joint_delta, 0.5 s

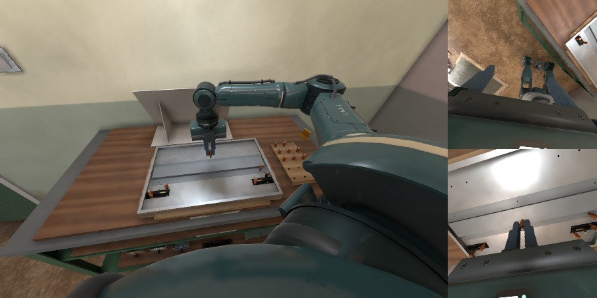R joints 91 58 -92 108 90 -89 80, 439 -267 112, -1 0 -100, -51 -86 0, 10. L joints 150 55 -112 110 -50 105 -126, 333 249 372, 0 0 -100, 0 -100 0, 110. Torso joints 391. Base. Head -39 42. Camera 95 -53 486, 58 -47 -67, -63 -78 0

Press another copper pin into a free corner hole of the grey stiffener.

R497270499284503507513490 L499503499505498497501500 T503 B500500500 E501499
